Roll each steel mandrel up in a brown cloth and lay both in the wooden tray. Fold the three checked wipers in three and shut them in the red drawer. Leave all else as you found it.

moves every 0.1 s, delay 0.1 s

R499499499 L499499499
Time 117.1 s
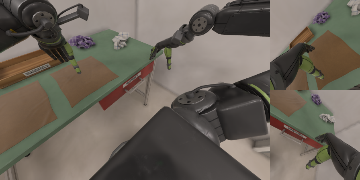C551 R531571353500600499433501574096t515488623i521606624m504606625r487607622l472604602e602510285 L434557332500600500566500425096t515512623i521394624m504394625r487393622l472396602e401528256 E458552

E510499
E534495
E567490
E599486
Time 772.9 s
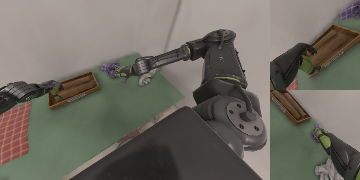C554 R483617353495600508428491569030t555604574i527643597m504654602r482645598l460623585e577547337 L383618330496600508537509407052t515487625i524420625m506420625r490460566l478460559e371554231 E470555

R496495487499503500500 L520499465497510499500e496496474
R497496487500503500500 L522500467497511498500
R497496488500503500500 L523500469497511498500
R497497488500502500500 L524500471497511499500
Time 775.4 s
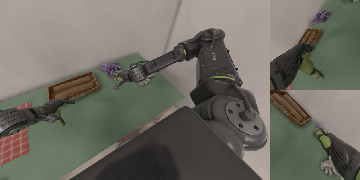C554 R480614341496600508436491576030t557603575i527642598m504653602r482645598l460623585e570547340 L407619298500600501501501400096t515512623i521394624m504394626r488394622l472398604e369553209 E470555

Rt484417545i496472520m500464518r504475518l507490510
Rt445415532m500469511r504471517l510485514
Rt450443513i498487506m500481505l507489509
Rt466471499i499493503m500491502r501487505l504494505
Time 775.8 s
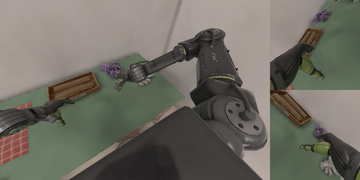C554 R480614341496600508436491576081t552518624i522613621m504615623r486620617l467613596e570547340 L407619298500600500501500400096t515512623i521394624m504394626r487393622l472396602e369553209 E470555

Rt486488497l501497502
Rt492495498r500497501l501497502
hold
Rl501499501
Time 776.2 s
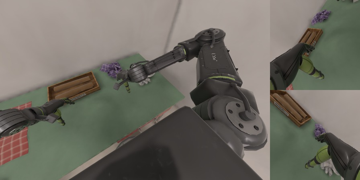C554 R480614341496600508436491576096t517488623i521606624m504607625r487607622l471605602e570547340 L407619298500600500501500400096t515512623i521394624m504394626r487393622l472396602e369553208 E470555

hold
hold
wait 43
Rm500497500
Ri498500500m499480498r500487501l500497502
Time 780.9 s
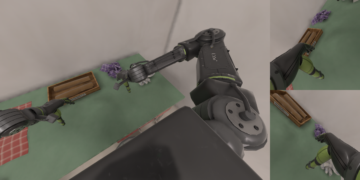C554 R480614341496600508436491576096t515488623i521606624m504607625r487607622l472604602e570547340 L407619298500600500501500400096t515512623i521394624m504394626r487393622l472396602e369553209 E470555

Ri496500500m500453483r500460494l502473507
Ri495500499m502445459r502440468l506444494
Rm502463455r503451451l507442464
Ri498500500m502486469r502478454l504467454
